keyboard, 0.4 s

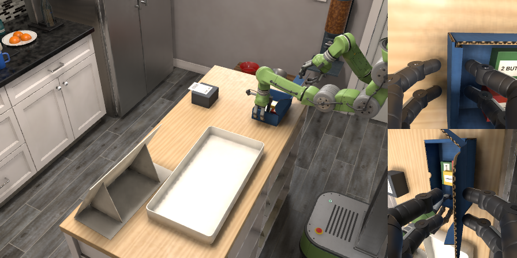R 542 1014 1605, -49 85 21, 73 53 -44, 22, tips 18 -18 147, 18 20 146, -18 20 147, -18 -20 147. L 341 1210 1564, 6 99 8, 50 -10 86, 27, tips 19 22 146, 18 -21 146, -18 -21 146, -18 22 146. Base. Camera 2133, 0 64 77, 100 1 0

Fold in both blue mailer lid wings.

R> s1 x17 thumb 0 7 0 index 0 -6 0 middle 0 -6 0 ring 0 6 0 L> d1 r1 x13 thumb 0 -5 0 index 0 6 0 middle 0 6 0 ring 0 -5 0
